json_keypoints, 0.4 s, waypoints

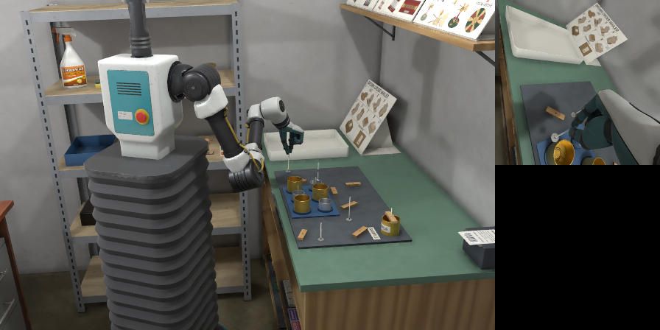R 429 -347 170, 1 0 -100, 91 -42 1, 0, tips 15 39 124, 16 54 126, 7 44 73, -10 40 65, -21 39 58. Base. Camera -1357 -825 850, 87 32 -37, 33 -94 -3
{"arm": {"points": [427.5, -346.6, 290.3, 419.5, -342.8, 170.3, 437.6, -351.2, 170.4], "thumb": [15.1, 39.2, 124.3], "index": [16.3, 54.1, 125.8], "middle": [6.6, 43.9, 73.0], "ring": [-9.6, 39.9, 64.9], "little": [-20.9, 38.8, 58.5]}, "base": [0.0, 0.0, 0.000]}

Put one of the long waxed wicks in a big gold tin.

{"arm": {"points": [390.5, -378.0, 284.0, 382.6, -372.7, 164.0, 398.9, -384.4, 164.1], "thumb": [15.4, 40.8, 123.8], "index": [16.6, 52.7, 125.1], "middle": [6.6, 43.8, 73.2], "ring": [-9.7, 39.9, 64.8], "little": [-20.6, 38.9, 58.4]}, "base": [-0.1, 0.0, 0.000]}
